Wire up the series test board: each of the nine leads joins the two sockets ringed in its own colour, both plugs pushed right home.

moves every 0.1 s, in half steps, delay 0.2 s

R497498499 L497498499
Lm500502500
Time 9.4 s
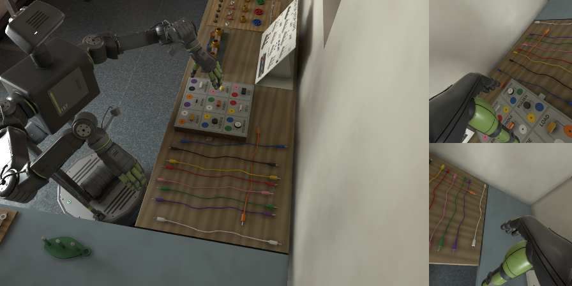C554 R436742395500600500586501448096t515488623i521606624m504606625r487607622l472604602e356732376 L495743505500600500415500552096t515512623i521394624m504394625r487393622l472396602e451740575

Li498500500m500519499r500511501l500502501
Li496500500m500544485r500542494l502524507
Li495500500m501554462r502563467l506554496
Lm502539457r503549448l507560468
Li498500500m502516470r502521458l505536455
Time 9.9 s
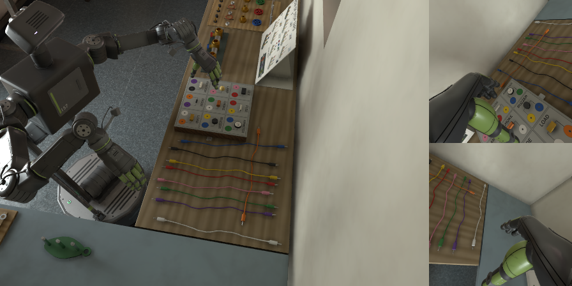C554 R436742395499600500586501449096t515488623i521606624m504606625r487607622l472604602e356732377 L495743505500600500415500552085t515512623i518395624m504430616r487425619l473413608e451740575

Lm501504488l501510466
Lm500501494
Lt500499500i500501500m500500496r500499495l500499494
R487496501503496498500 Lt500488501i500511501
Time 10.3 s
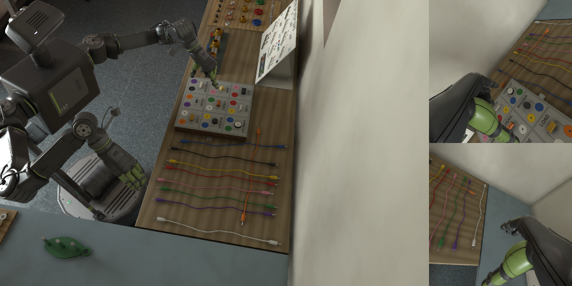C554 R436742395500600500586501449096t515488623i521606624m504606625r487607622l472604602e356732377 L495743505500600500415500552072t515512623i515395624m506456578r490461570l478462564e451740575

R468490501507490496500 Lt500485501i500513501
R446484501510484494500 Lt500486501i500515501
R428480503514480491500 Lt500487500i500514500
R417478503518476491500 Lt500487500i500513500
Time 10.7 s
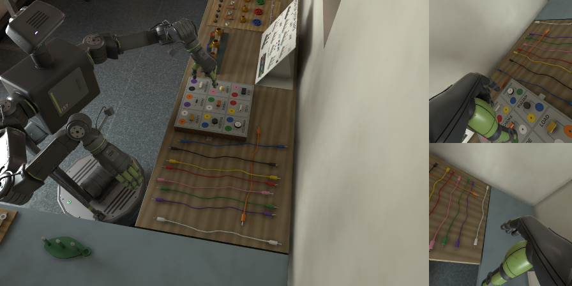C554 R430741396502600505589500455096t515488623i521606624m504606625r487607622l472604602e349734374 L496743505500600500415500552050t515498624i515409625m506456575r490460566l478461560e451740575

R411476504521470492500 Lt500487500i500512500
R406476505522468493500 Lt500489500i500512500
R406474505523470495500 Lt500491500i500511500
R406474505524470497500 Lt500491500i500505500
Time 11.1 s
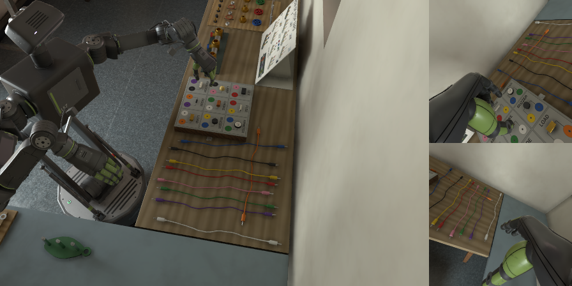C554 R413736397506598518596500471096t515488623i521606624m504606625r487607622l472604602e335736370 L495743505500600500415500552029t515484625i515424625m506456575r490460566l478461560e451740575

R407474507524470497500 Lt500498500i500504500
R413476505522470498500 Lt500496500
R419478504521472499500 Lt500496499i500506499m500500499
R429480504517476501500 Lt501485496i502515496m500500497r500500497l500500498
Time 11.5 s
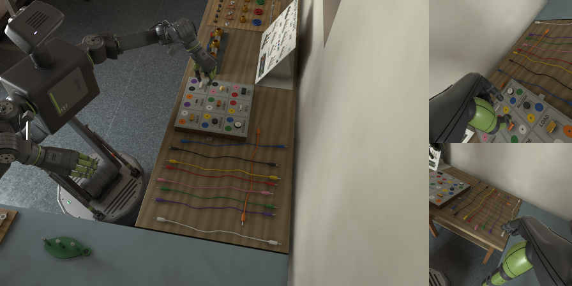C554 R391730398502593537600500496096t515488623i521606624m504606625r487607622l472604602e313739369 L495743505500600500415500552016t515476625i516433625m506456575r490460566l478461560e451740574

R441482504515480502500 Lt500494499i500505499m500500499r500500499l500500499
R454486503513484501500 Lt500504501i499494501m500500501r500500501l500500501
R466490502508488502500 Lt499508502
R479492504506492501500
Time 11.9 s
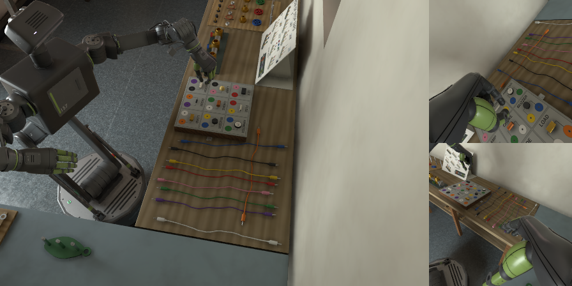C554 R379727399495588547599500511096t515488623i521606624m504606625r487607622l472604602e306739371 L495743505500600500415500552003t516466623i516441624m506456573r490460565l478461559e451740574

R490496504
Ll501500500
hold
hold
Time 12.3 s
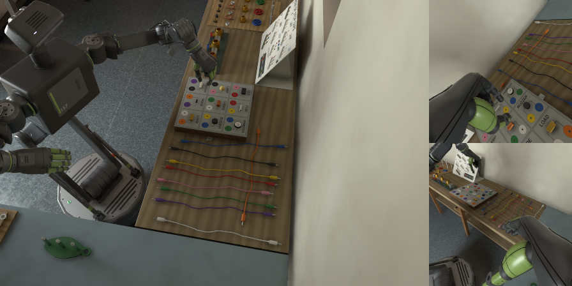C554 R375726399493586550599500515096t515488623i521606624m504606625r487607622l472604602e303739371 L495743505500600500415500552014t515474624i515433625m506456574r490460566l479461560e451740574

hold
L498496504
R497498502
L497496502
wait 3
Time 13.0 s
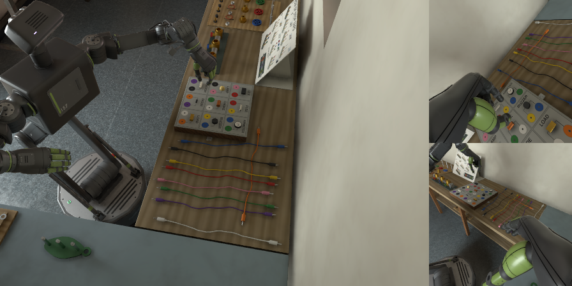C554 R375726399493586550599500515096t515488623i521606624m504606625r487607622l472604602e303739371 L495743505500600500415500552014t515474624i515433625m506456574r490460566l479461560e451740574

R499492503e500494500 L499492503
R499478503e502480499 L499478503e500480500
R498464501e504468500 L498464501e500468500
R497458502e500460500 L497460502e500460500
R498462501e496460500 L498464501e498464501
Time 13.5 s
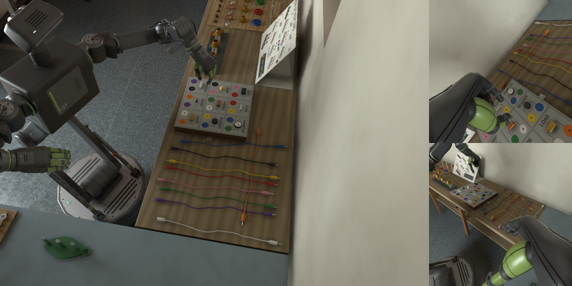C554 R375724399493587550599500515096t515488623i521606624m504606625r487607622l472604602e303737371 L495741505500600500415500552014t515474624i515433625m506456574r490460566l479461560e451738574

R498478501e498476501 L498478501e499478503
Re500492500
hold
hold
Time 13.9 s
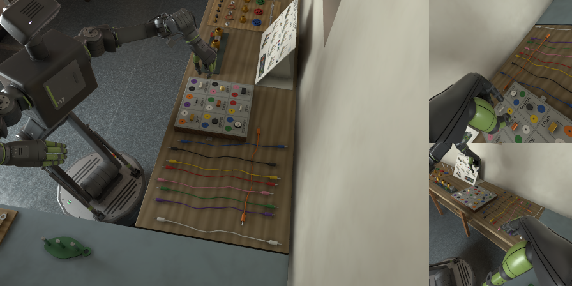C554 R375716399493587550599500515096t515488623i521606624m504606625r487607622l472604602e303730371 L495734505500600500415500552014t515474624i515433625m506456574r490460566l479461560e451730575

hold
hold
B502498502
B508494507
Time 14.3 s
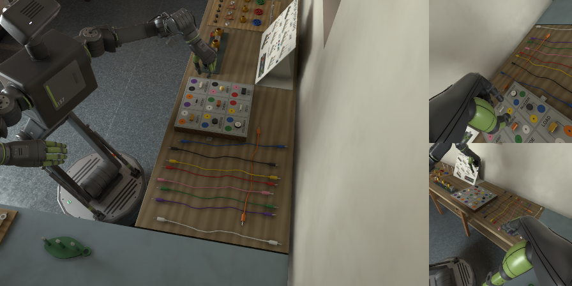C554 R375717399493587550599500515096t515488623i521606624m504606625r487607622l472604602e303730371 L495734505500600500415500552014t515474624i515433625m506456574r490460566l479461560e451731575

B517487515
B526480522
B534474529
B541469534
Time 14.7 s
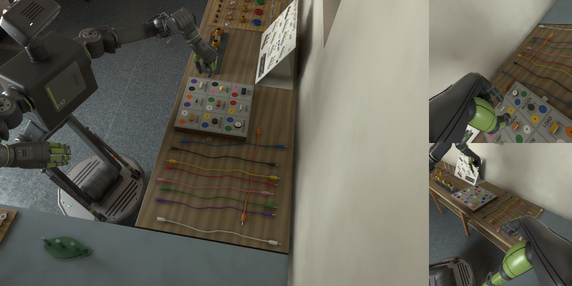C554 R379716396491587549598500518096t515488623i521606624m504606625r487607622l472604602e307730366 L496733506501600499413501550014t515474624i515433625m506456574r490460566l479461560e451731573

R502500496 B546465539
B549463542
B552462544
B553462544
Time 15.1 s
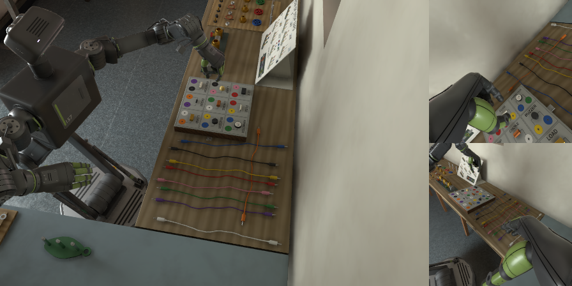C554 R400716378486587548596500529096t515488623i521606624m504606625r487607622l472604602e330730343 L504733499500600500408500540014t515474624i515433625m506456574r490460566l479461560e452730563

B551463543
B547465540
B543468537
B538471532
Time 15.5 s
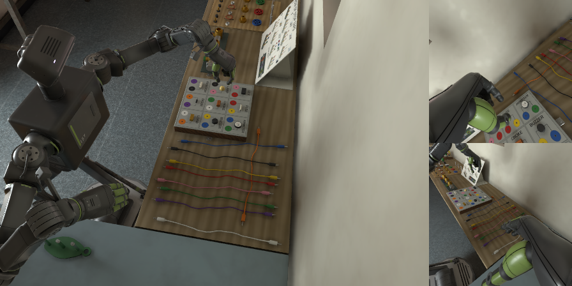C554 R428717360479586546591500542096t515488623i521606624m504606625r487607622l472604602e363730317 L515734495500600500404500527014t515474624i515433625m506456574r490460566l479461560e454731552

B530477526
B522483519
R494496506 B513490512
hold
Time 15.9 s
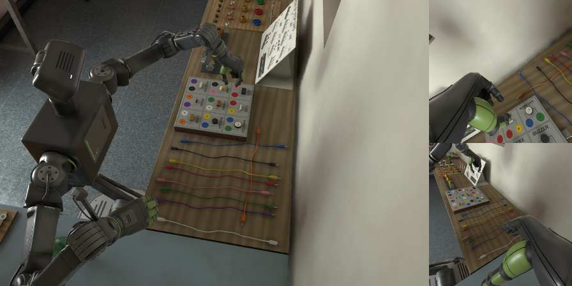C554 R448717351475586544587500550096t515488623i521606624m504606625r487607622l472604602e389730300 L522734492500600500402500518014t515474624i515433625m506456574r490460566l479461560e456730543

hold
hold
hold
hold
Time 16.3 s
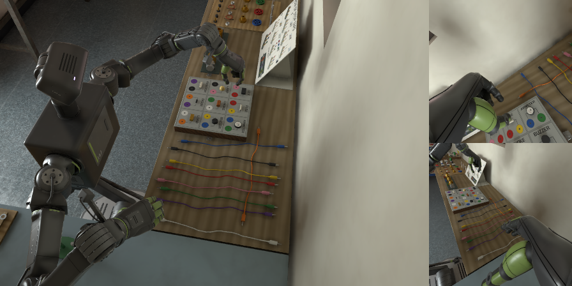C554 R450716351475587543586500551096t515488623i521606624m504606625r487607622l472604602e394730297 L522733494500600500401500517014t515474624i515433625m506456574r490460566l479461560e456730542

hold
hold
hold
hold
